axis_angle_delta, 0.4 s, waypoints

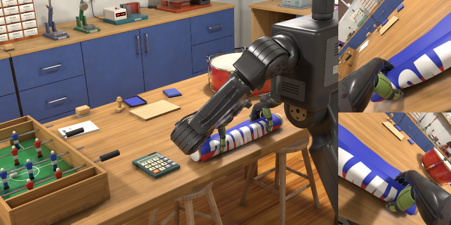R 361 -116 30, 0 0 -100, 100 0 0, 60, tips 15 11 125, 21 90 125, 4 82 126, -13 83 122, -27 82 109. L 368 137 31, 1 2 -100, -100 -2 -1, 57, tips 15 -10 125, 21 -81 126, 4 -82 126, -12 -83 122, -28 -80 109. Base. Camera -843 1207 851, 75 -54 -39, -60 -79 -6

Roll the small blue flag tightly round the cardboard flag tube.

right position: 0.1 0.0 0.0; rotation: 0.00 -0.64 0.76 0.7; gripper: 4.3; thumb: 0.0 0.2 -0.1; index: 0.0 -0.7 0.0; middle: 0.0 -0.4 -0.1; ring: 0.0 -0.6 0.0; little: 0.0 -0.3 0.0
left position: 0.1 0.0 0.0; rotation: -0.59 -0.54 -0.60 0.9; gripper: 4.2; thumb: 0.0 -0.4 -0.1; index: 0.0 0.5 0.0; middle: 0.0 0.4 0.0; ring: 0.0 0.9 -0.1; little: 0.0 0.4 0.0
base: 0.0 0.0 0.0
